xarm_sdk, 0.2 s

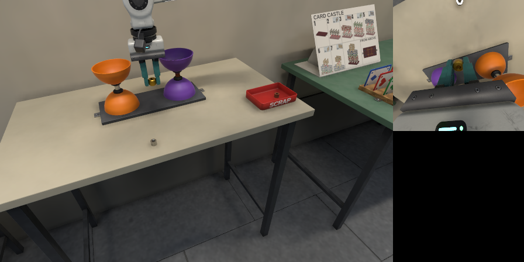R 703 231 144, -1 0 -100, 15 99 0, 24. Base. Camera 20 346 461, 74 -27 -61, -38 -93 -5
arm.set_servo_cartesian([702.8, 230.9, 143.5, 179.8, -0.4, 171.1])
arm.set_gripper_position(216)
base.move(0.0, 0.0, 0.0)

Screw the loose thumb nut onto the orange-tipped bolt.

arm.set_servo_cartesian([729.2, 253.9, 180.1, 179.8, -0.4, 175.6])
arm.set_gripper_position(0)
